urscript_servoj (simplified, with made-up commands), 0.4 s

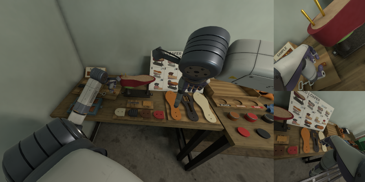R joints 110 7 -83 107 -104 100 -82, 443 84 263, 0 0 -100, 100 0 0, 96, tips 15 -12 123, 21 106 124, 4 106 125, -13 107 122, -28 104 102. L joints 1 40 29 111 31 -90 16, 456 538 38, 0 0 -100, -88 -47 0, 11, tips 18 -29 106, 18 -65 108, 6 -44 74, -10 -40 66, -21 -40 59. Torso joints 593. Base. Head 38 42. Camera 116 52 532, 59 46 -66, 61 -79 0
right: servoj([1.9250, 0.1241, -1.4420, 1.8737, -1.8231, 1.7404, -1.4330])
right: rq_move(0)
right: set_thumb([0.015, -0.012, 0.123])
right: set_index([0.021, 0.106, 0.124])
right: set_middle([0.004, 0.106, 0.125])
right: set_ring([-0.013, 0.107, 0.122])
right: set_little([-0.028, 0.104, 0.102])
left: servoj([0.0195, 0.6981, 0.5053, 1.9402, 0.5408, -1.5783, 0.2868])
left: rq_move(226)
left: set_thumb([0.018, -0.029, 0.106])
left: set_index([0.018, -0.065, 0.108])
left: set_middle([0.006, -0.044, 0.074])
left: set_ring([-0.010, -0.040, 0.066])
left: set_little([-0.021, -0.040, 0.059])
set_torso([0.593])
set_base([0.000, 0.000, 0.0000])
set_head([0.6619, 0.7251])

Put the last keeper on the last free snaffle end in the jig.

left: servoj([0.0000, 0.6810, 0.5079, 1.9361, 0.5320, -1.5455, 0.2760])
left: set_middle([0.006, -0.044, 0.075])
left: set_ring([-0.011, -0.040, 0.066])
set_base([0.000, 0.000, -0.0003])
